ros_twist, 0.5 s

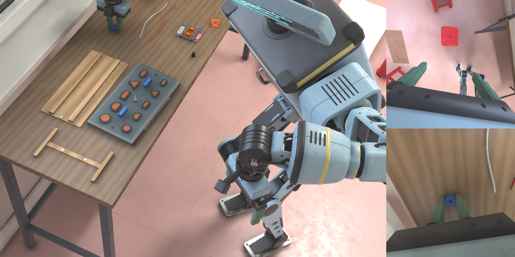R 376 -614 16, -1 0 -100, -65 76 1, 25. L 429 364 306, 0 0 -100, 0 -100 0, 110. Base. Camera 919 911 1456, -32 -53 -78, -89 44 7

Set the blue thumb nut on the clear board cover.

right_twist: {linear: {x: 0.005, y: 0.023, z: 0.067}, angular: {x: 0.00, y: 0.00, z: 0.22}}
right_gripper: {position: 0.014}
left_twist: {linear: {x: 0.000, y: 0.000, z: 0.000}, angular: {x: 0.00, y: 0.00, z: 0.00}}
left_gripper: {position: 0.110}
cmd_vel: {linear: {x: 0.000, y: 0.000}, angular: {z: 0.000}}
